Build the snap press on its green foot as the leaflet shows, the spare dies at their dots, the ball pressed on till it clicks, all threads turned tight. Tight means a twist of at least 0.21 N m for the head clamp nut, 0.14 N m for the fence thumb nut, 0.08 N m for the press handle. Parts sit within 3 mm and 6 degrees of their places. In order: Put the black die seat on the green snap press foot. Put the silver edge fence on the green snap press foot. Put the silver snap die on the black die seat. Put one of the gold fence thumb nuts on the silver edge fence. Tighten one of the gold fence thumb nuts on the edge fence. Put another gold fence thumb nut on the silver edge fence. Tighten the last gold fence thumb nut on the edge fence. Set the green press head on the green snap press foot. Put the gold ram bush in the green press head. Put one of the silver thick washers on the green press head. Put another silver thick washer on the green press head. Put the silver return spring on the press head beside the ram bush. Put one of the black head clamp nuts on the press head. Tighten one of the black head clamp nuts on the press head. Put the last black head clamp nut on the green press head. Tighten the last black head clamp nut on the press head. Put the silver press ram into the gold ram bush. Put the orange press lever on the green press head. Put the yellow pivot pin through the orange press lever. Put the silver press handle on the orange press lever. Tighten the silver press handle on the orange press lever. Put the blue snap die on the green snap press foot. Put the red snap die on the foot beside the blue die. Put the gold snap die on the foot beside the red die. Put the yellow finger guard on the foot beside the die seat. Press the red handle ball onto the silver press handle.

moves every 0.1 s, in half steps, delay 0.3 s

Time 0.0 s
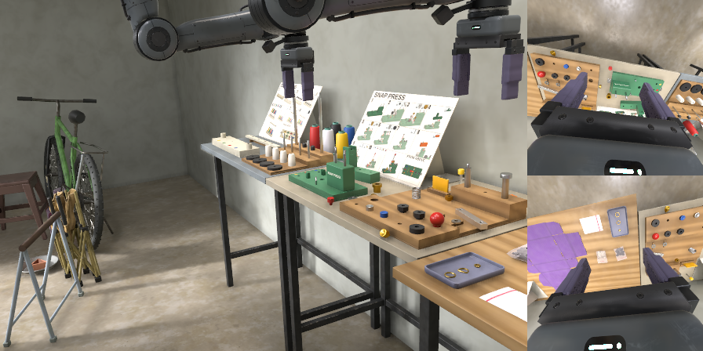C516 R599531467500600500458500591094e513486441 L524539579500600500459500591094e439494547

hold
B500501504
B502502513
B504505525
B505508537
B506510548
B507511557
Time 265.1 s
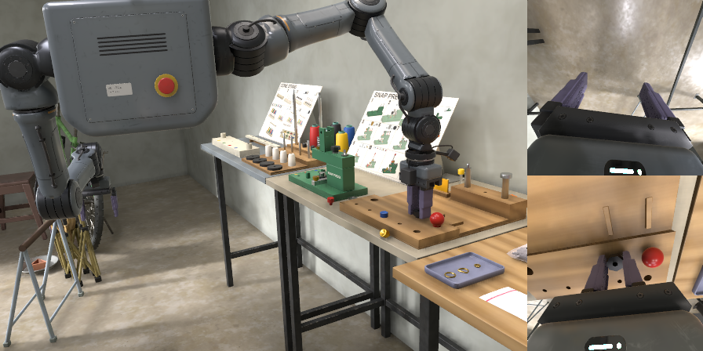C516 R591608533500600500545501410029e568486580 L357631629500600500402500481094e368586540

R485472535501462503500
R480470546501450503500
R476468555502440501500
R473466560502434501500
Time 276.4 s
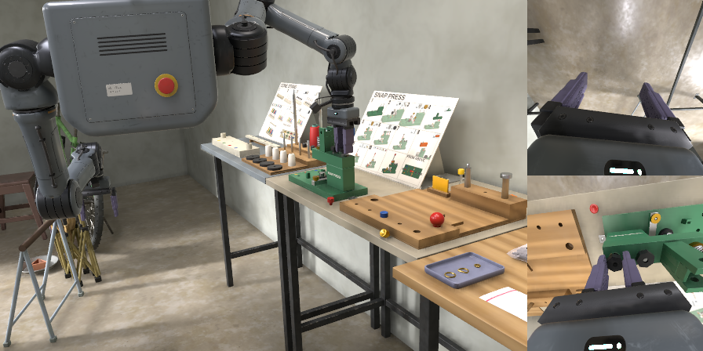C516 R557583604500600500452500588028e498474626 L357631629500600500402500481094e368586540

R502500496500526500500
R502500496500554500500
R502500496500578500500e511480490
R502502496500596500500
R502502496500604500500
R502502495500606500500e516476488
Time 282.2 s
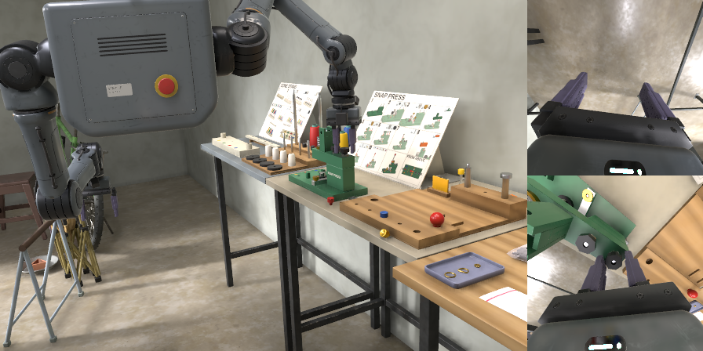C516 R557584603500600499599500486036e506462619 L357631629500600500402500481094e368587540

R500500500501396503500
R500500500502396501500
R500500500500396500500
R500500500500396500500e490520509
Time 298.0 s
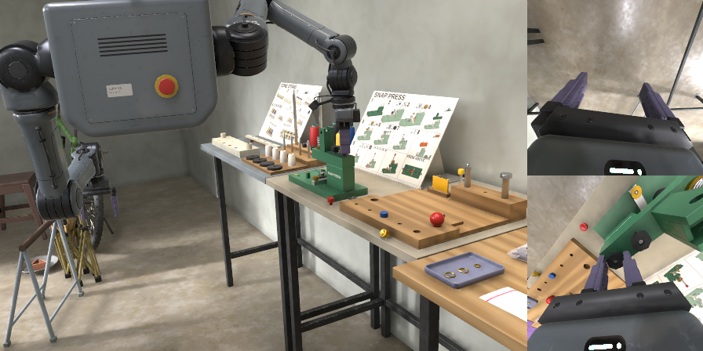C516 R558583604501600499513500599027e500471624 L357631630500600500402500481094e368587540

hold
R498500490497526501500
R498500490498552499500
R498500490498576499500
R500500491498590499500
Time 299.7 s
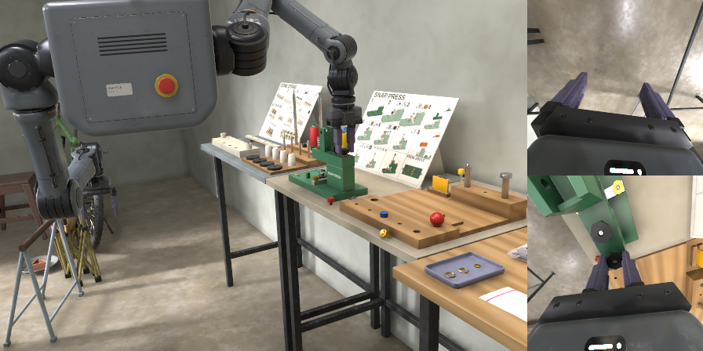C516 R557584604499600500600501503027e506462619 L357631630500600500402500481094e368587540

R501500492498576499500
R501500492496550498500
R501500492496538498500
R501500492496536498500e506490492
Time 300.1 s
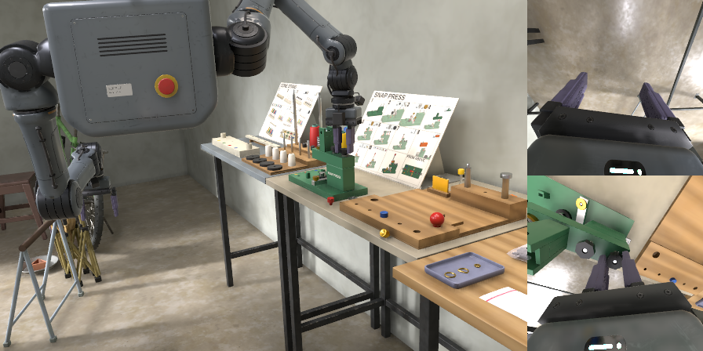C516 R557584604499600500576501435027e509458616 L357631630500600500402500481094e368587540

R501500492496536498500
R501500492496536498500
R502500490496536498500
R502500490498536499500
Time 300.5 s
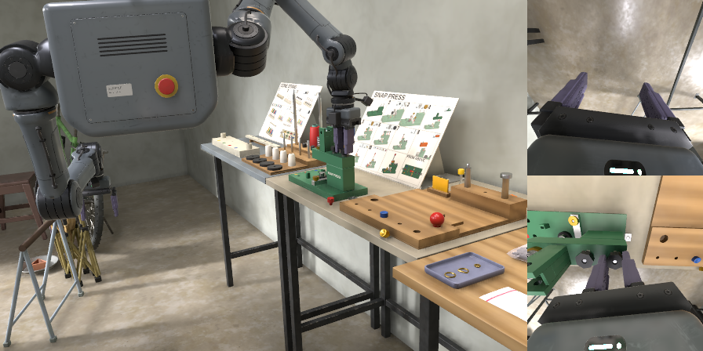C516 R557584604500600500555501416027e510456615 L357631630500600500402500481094e368587540

R502500490498536499500
R502500490496536498500
R502500490498536499500
R502500490497540501500
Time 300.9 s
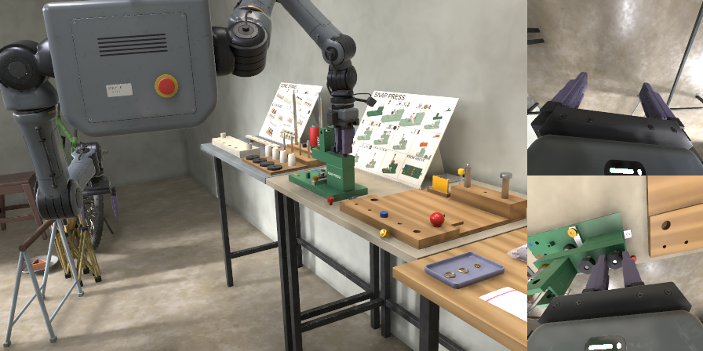C516 R557584604500600500531500405027e511455614 L357631630500600500402500481094e368587540

R502500490497564501500e515488487
R502500490496590498500e517482481
R502500490496602498500
R503500488497604501500
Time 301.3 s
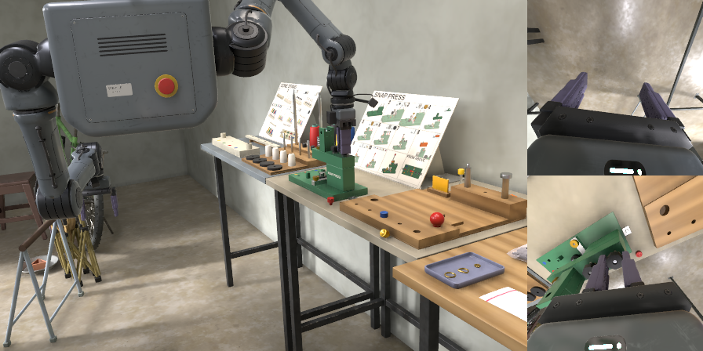C516 R557584604500600500502500400027e513453612 L357631630500600500402500481094e368587540

R501500487497604501500
R501500487496600500500
R501500487496576500500
R499500487496550500500e511490485
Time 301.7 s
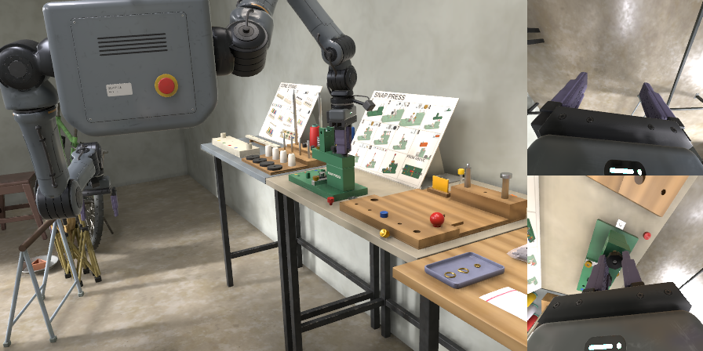C516 R557584604500600501433500426027e517450608 L357631630500600500402500481094e368587540

R499500487497540501500
R500500496500498500500
hold
hold
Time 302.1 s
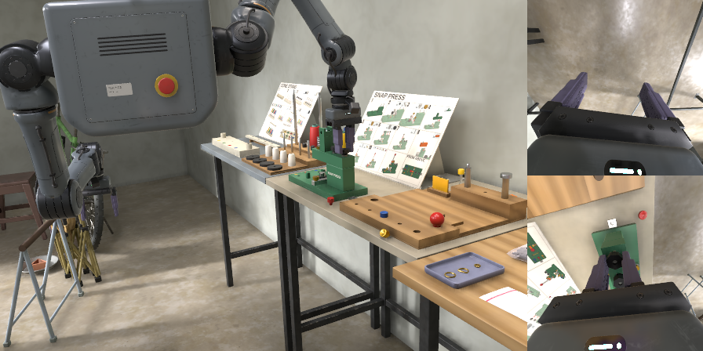C516 R557584604500600501406500467027e519448605 L357631630500600500402500481094e368587540

hold
hold
R500500496498510499500
R500500496498520499500
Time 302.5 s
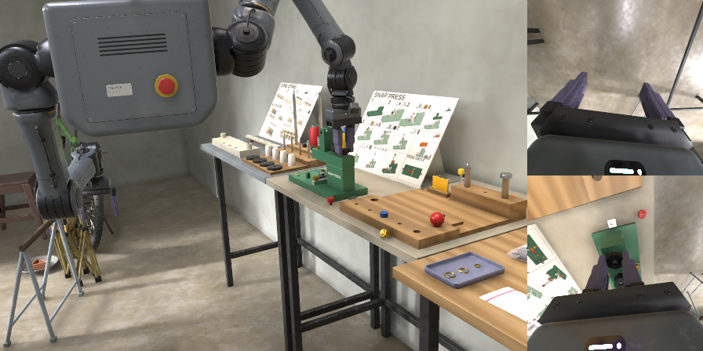C516 R557584604500600501407501463027e519448605 L357631630500600500402500481094e368587540

R500500496500524500500
R500500496500524500500
R500500496498520499500
R500500496498516499500
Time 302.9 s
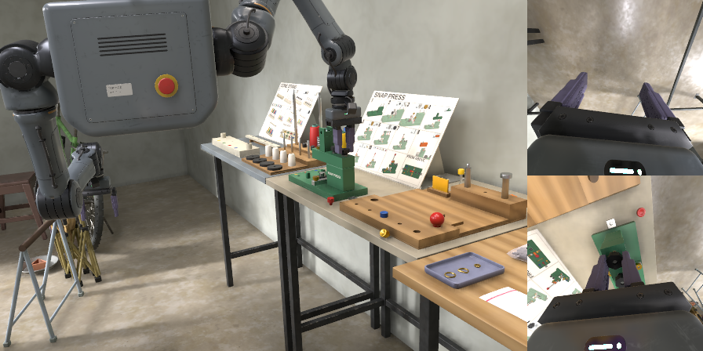C516 R557584604500600501404501472027e519448605 L357631630500600500402500481094e368587540

hold
hold
R500500500500500500500
hold
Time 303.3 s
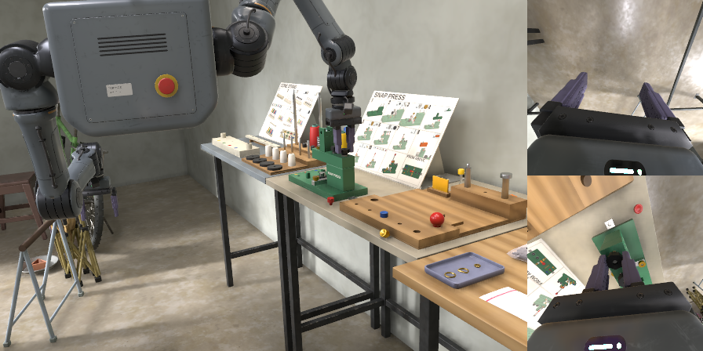C516 R557584604500600501402501481027e519448604 L357631630500600500402500481094e368587540

hold
hold
R501500498500500500513
hold
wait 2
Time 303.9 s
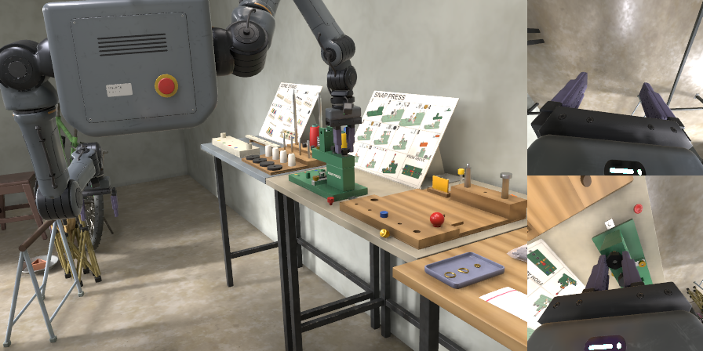C516 R557584604500600501402501481027e519448604 L357631629500600500402500481094e368587540

hold
hold
hold
R498488499500504500500
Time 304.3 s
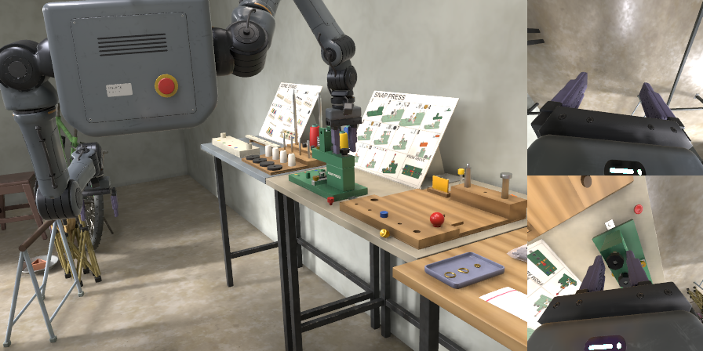C516 R557584604501600501402501481040e519448604 L357631629500600500402500481094e368587540

R501476498
R513472490500496500500
R529472480498486499503
R553480464498476499500
R575488450498468499500
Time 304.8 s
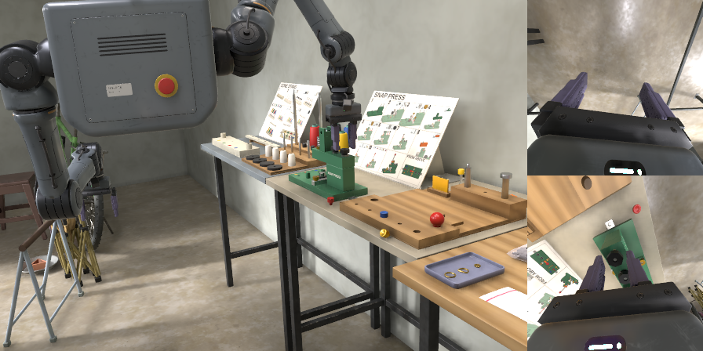C516 R558579603501600501402501481040e518445602 L357631629500600500402500481094e368587540

R591494438497460497500
R597500434498456495500
R597504434498456495500
R596506431498456495500
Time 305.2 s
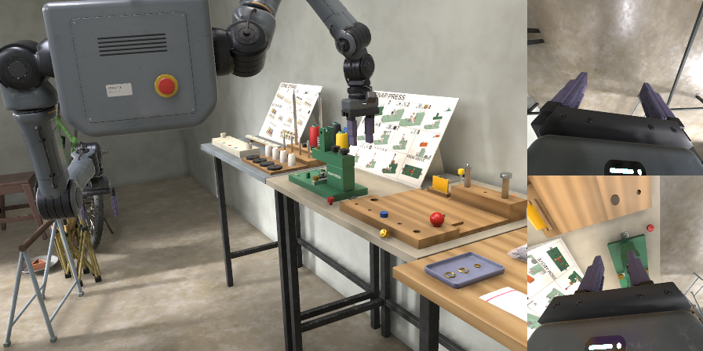C516 R574576593502600499409502458043e525447601 L357631629500600500402500481094e368587540

R596506431496454494500
R598508432497454492500e566538475
R598508432497454492500
R596508431497454492500
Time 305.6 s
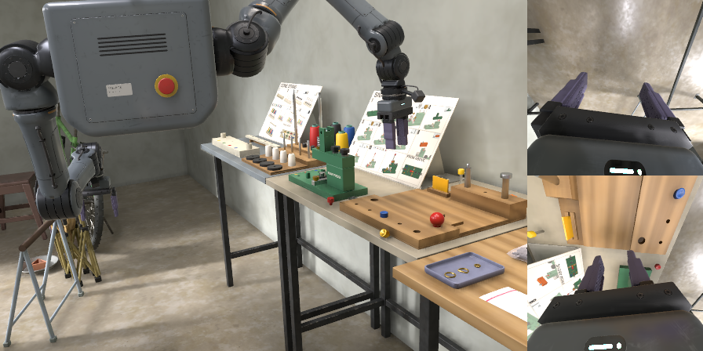C516 R596577577506600499429503429043e539455598 L357631629500600500402500481094e368587540

R596508431498454490500
R596510431496454489500
R596512431494452489500
R596514431494450489500
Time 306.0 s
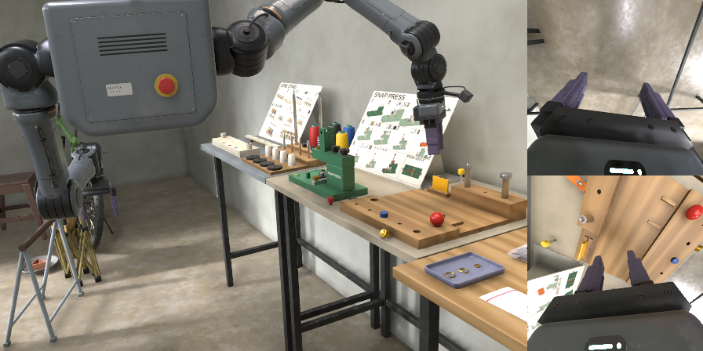C516 R618579562512599500459505409043e554466590 L357631629500600500402500481094e368586540

R589516439497454488500
R576516446497460488500
R560514459496468489500
R543512473497478492500
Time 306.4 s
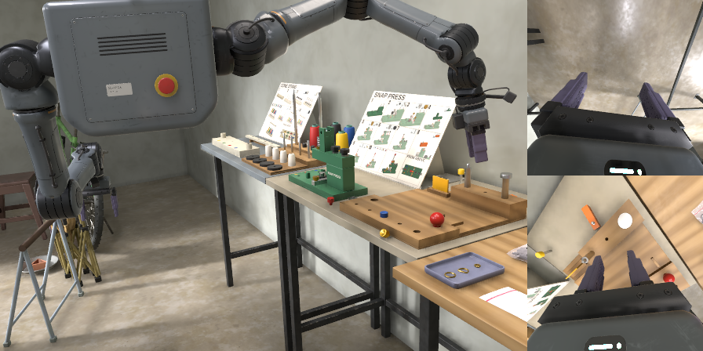C516 R638582547520598501495502400043e567479579 L357631629500600500402500481094e368586540

R525508487500488496500
R511504494500494496500
hold
R502500501500500500500
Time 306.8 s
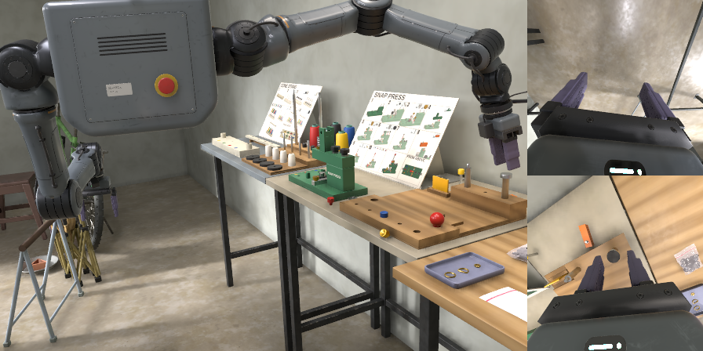C516 R648585540524597503514500401043e572488571 L357631629500600500402500481094e368586540

hold
R501500498
hold
hold
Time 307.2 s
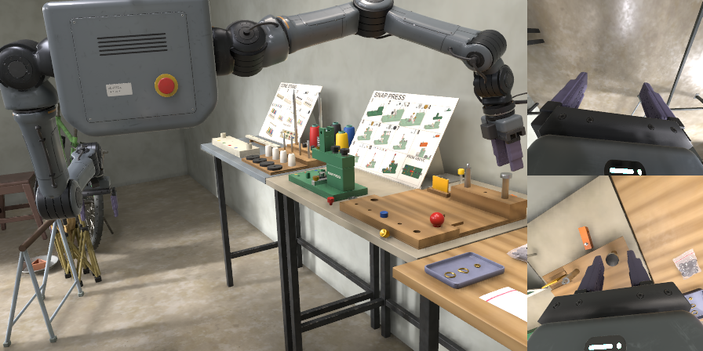C516 R649585540525597503515499401043e572488571 L357631629500600500402500481094e368586540

R504508506
R506516511501498498500
R504522511
R501524507500498500500
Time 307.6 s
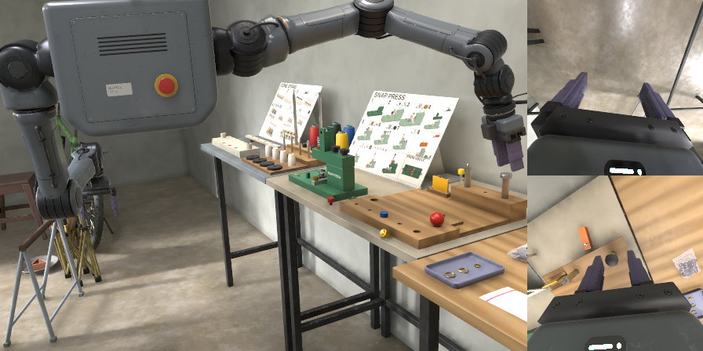C516 R649586540525597503515500401043e572488571 L357631629500600500402500481094e368586540

R501520503500498500500
R502514501
R500508500
hold
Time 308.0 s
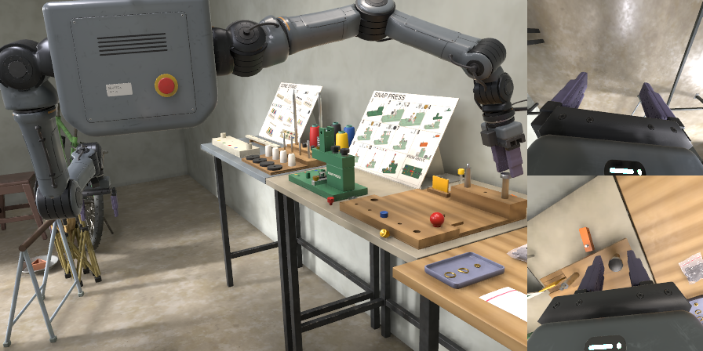C516 R650590542526597504517500401043e573490570 L357631629500600500402500481094e368586540

hold
R502500501500500500460
R500500500500500500460
R500500500500500500460
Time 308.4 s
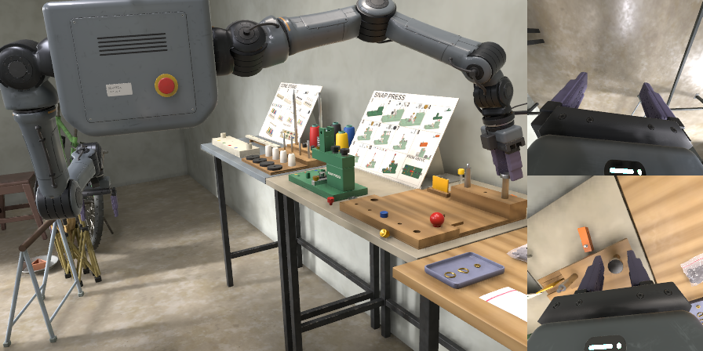C516 R650592542526597504517500401043e573491570 L357631629500600500402500481094e368586540

hold
R500500500500500500468
hold
hold
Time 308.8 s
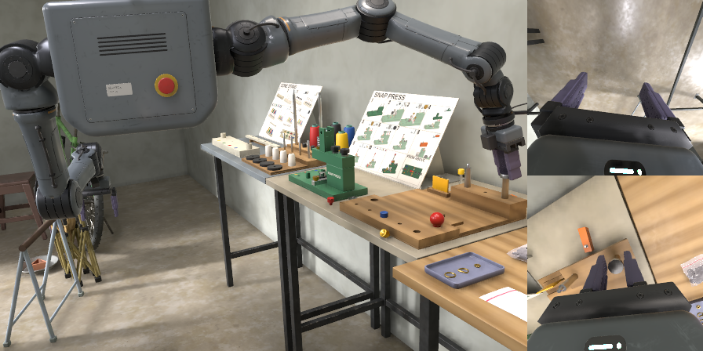C516 R650592542526597504517500401026e573491570 L357631629500600500402500481094e368586540

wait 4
R500484500
R500468500
R500458500
R501456498
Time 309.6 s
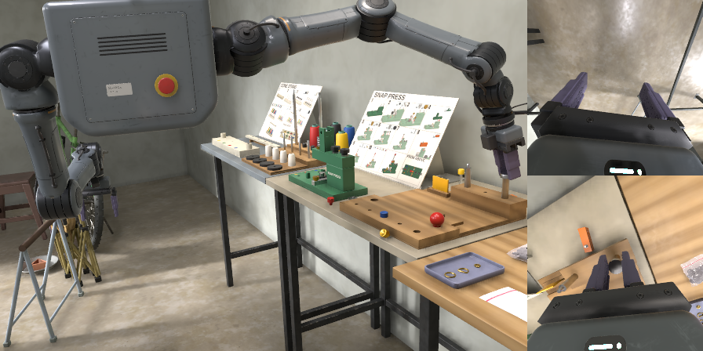C516 R650590542526597504517500401026e573490570 L357631629500600500402500481094e368586540

R500456500
R496458505500498500500
R485460520502490501500
R470460537502482501500
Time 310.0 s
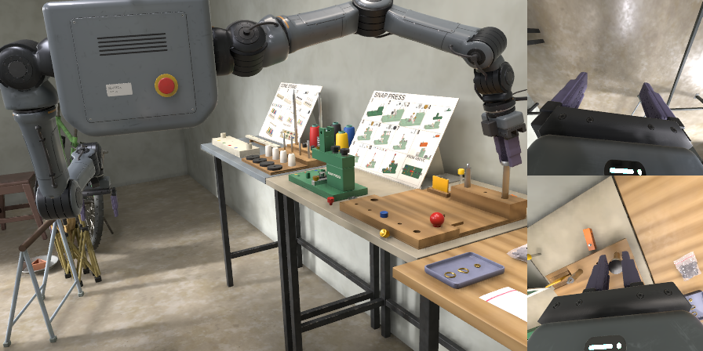C516 R650581542526597504517500401026e571486572 L357631629500600500402500481094e368586540

R449464561502472501500
R432466579502464501500
R423470590504458502500
R419474593503456503500
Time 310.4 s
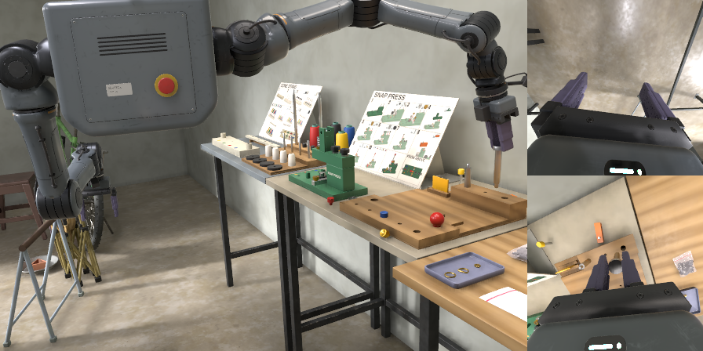C516 R643572550525596509530501405026e566479579 L357631629500600500402500481094e368586540

R417478592502456501500
R417478594502454501500
R415478593502454501500e436468550
R416476592504454500500
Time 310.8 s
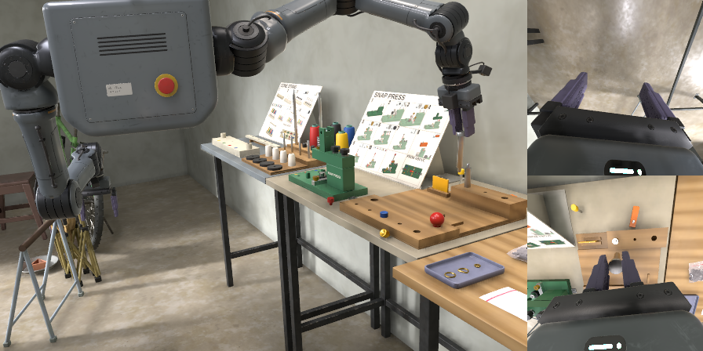C516 R625566570520596518559503420026e554471594 L357631629500600500402500481094e368586540

R416476592504454500500e433458532
R416476592503452499500e432456525
R414474591503452499500e429468527
R413474588503452499500e427472527
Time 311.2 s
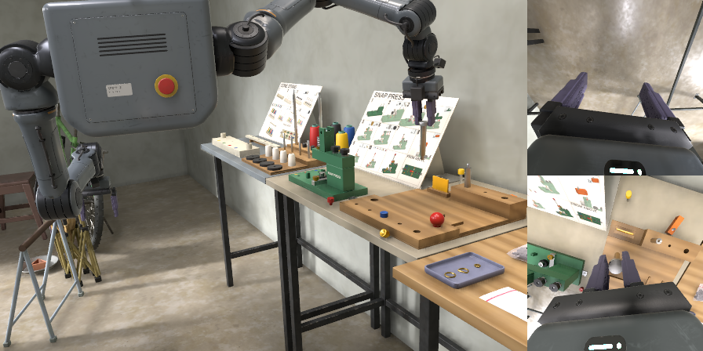C516 R606562591513596526584504446026e539463604 L357631629500600500402500481094e368587540

R414474586503452497500e430460510
R414472586505450498500e430462506
R410472585505450498500e427478511
R409472582503450497500e425482511
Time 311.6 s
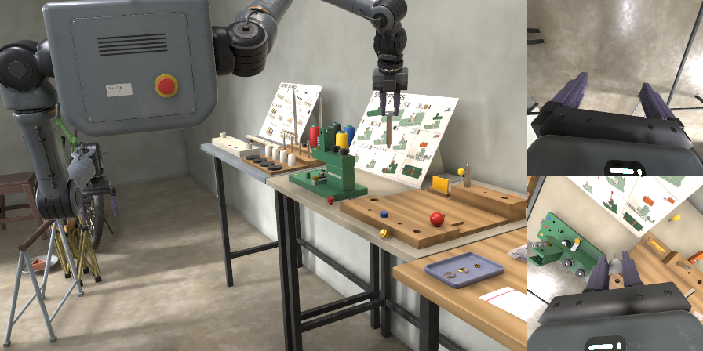C516 R587556611504595531598502480026e523455609 L357631629500600500402500481094e368586540

R406474579502448495500e428468494
R406474574502446495500e430472491
R405474561500446496500e428488499
R406480544497448497500e431496502
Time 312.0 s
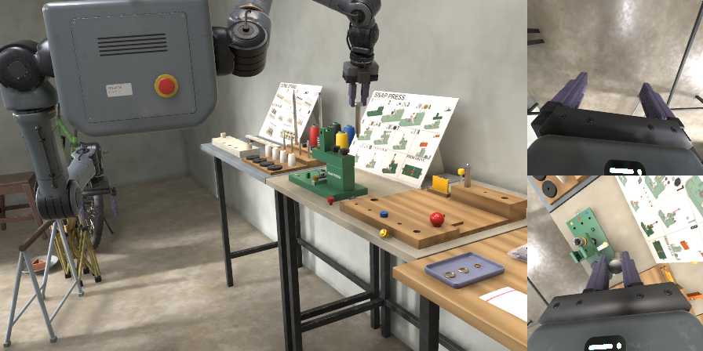C516 R566550629494594533598499520026e506449611 L357631629500600500402500481094e368587540

R423490521493458497500e448490494
R445498500490470498500e466484487
R467508490492480499500e484492493
R483514488494488499500
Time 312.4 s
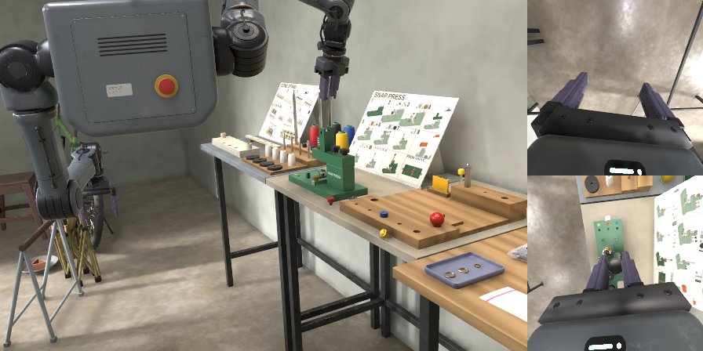C516 R546546639485595526583497555026e491447610 L357631630500600500402500481094e368587540

R494512493
R498508499
hold
hold
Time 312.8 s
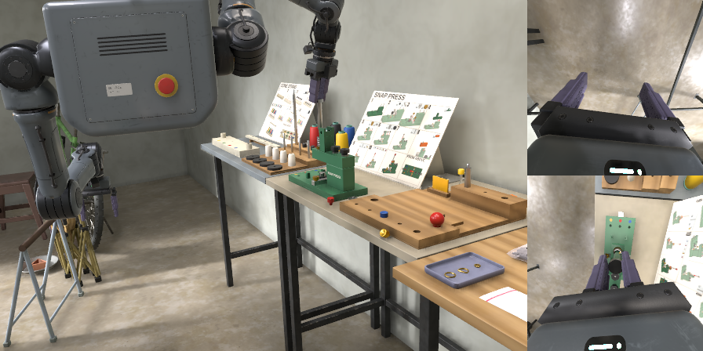C516 R541549637484597520577500564026e488446609 L357631629500600500402500481094e368587540

hold
R500502500
R499506502
R501508503
R501508503
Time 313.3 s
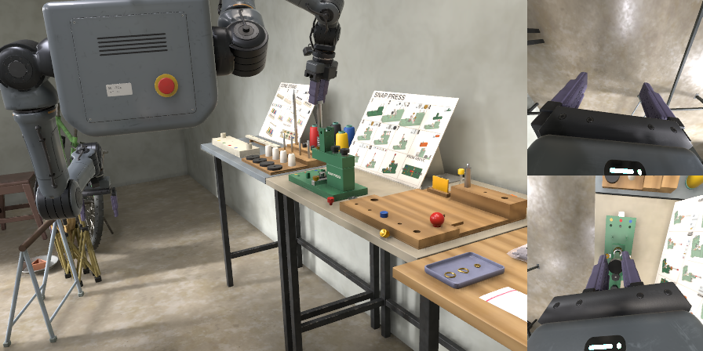C516 R541550637484597520577500564026e488447610 L357631629500600500402500481094e368586540

R500510500
R500510500
R500510500
R500510500
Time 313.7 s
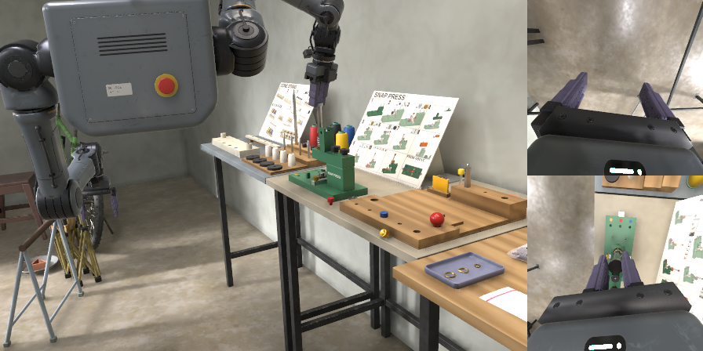C516 R541552637484597520577500564026e489448611 L357631629500600500402500481094e368587540

R500510500
R500510500
R500510500
R500510500
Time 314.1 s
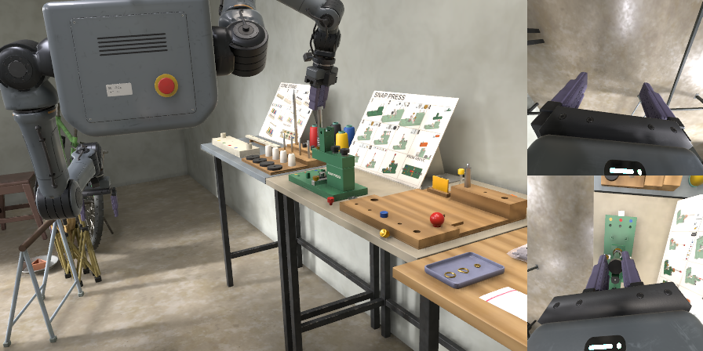C516 R541555637484597520577500564026e489450612 L357631629500600500402500481094e368587540

R500510500
R500510500
R502510501
R502510501
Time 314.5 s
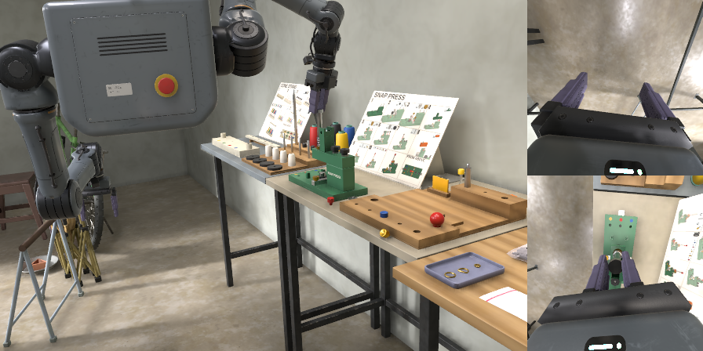C516 R541557637484597520577500564026e490451614 L357631629500600500402500481094e368587540

R500510500
R500510500
R500510500
R500508500
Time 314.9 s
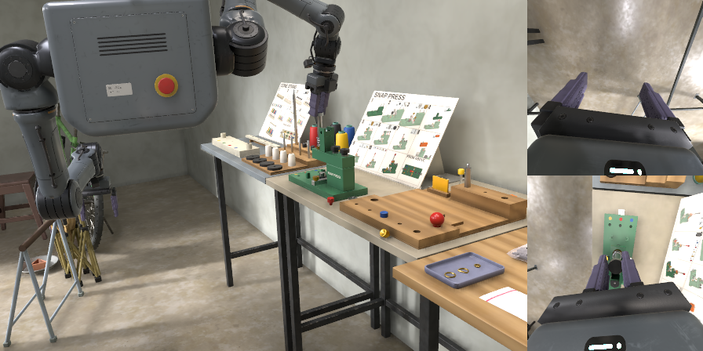C516 R541560637484597520577500564026e490453615 L357631629500600500402500481094e368587540

R500508500
R500510500
R500498500
hold
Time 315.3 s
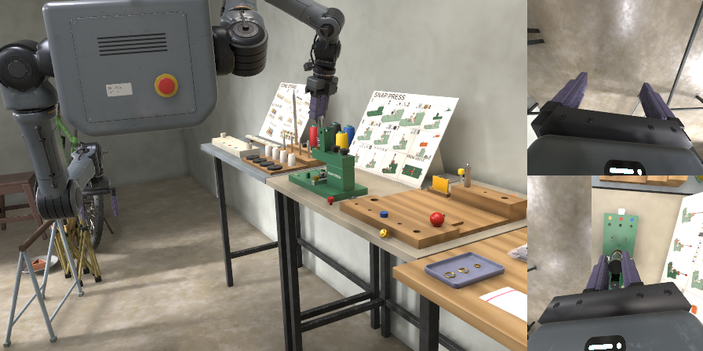C516 R541562637484597520577500564026e491454616 L357631629500600500402500481094e368586540

R500500500
hold
hold
hold
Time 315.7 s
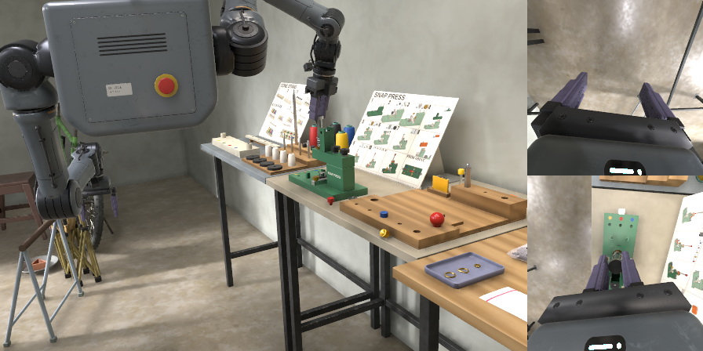C516 R541562637484597520577500564026e491454616 L357631629500600500402500481094e368587540

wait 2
R501502498
hold
R503502499
hold
R503502503
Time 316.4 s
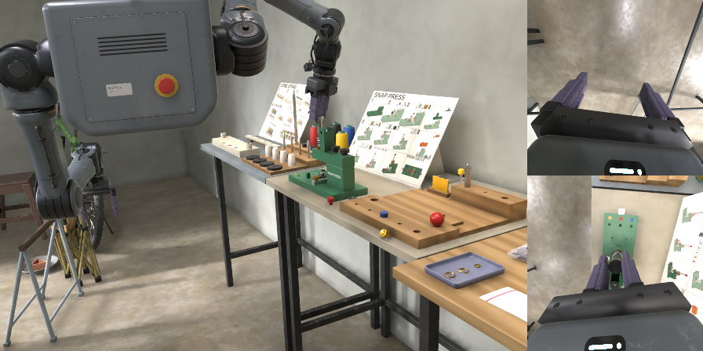C516 R541562637483596521577500564026e491454616 L357631629500600500402500481094e368586540

R500502504499498497500
R498502504
R497500503
R496500500
